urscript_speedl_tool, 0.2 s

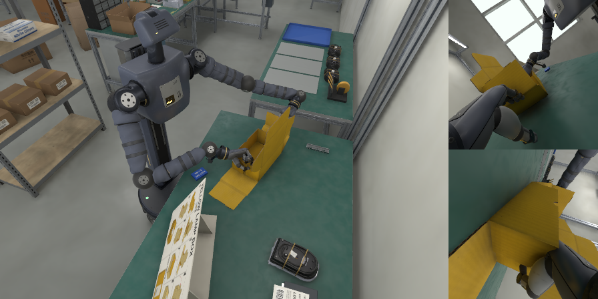R 151 929 765, 69 40 -60, 66 -1 75, 0, tips 17 37 107, 20 51 108, 6 46 63, -10 42 56, -22 42 51. L 326 938 1078, -34 82 -46, 48 57 66, 77, tips 15 -6 127, 21 -96 127, 4 -99 126, -12 -101 121, -28 -101 104. Base. Camera 1797, 2 72 69, 100 -2 0

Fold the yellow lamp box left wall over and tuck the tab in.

speedl(in_tool([0.000, 0.000, 0.000, 0.00, 0.00, 0.00]), a=5) # right
rq_move(254) # right
set_thumb([0.000, 0.000, 0.000]) # right
set_index([0.000, 0.000, 0.000]) # right
set_middle([0.000, 0.000, 0.000]) # right
set_ring([0.000, 0.000, 0.000]) # right
set_little([0.000, 0.000, 0.000]) # right
speedl(in_tool([0.001, -0.001, 0.001, 0.00, 0.00, 0.00]), a=5) # left
rq_move(18) # left
set_thumb([0.000, 0.069, -0.015]) # left
set_index([0.000, -0.031, -0.012]) # left
set_middle([0.000, -0.004, -0.005]) # left
set_ring([0.000, 0.000, 0.000]) # left
set_little([0.000, 0.000, 0.000]) # left
set_base([0.000, 0.000, 0.00])
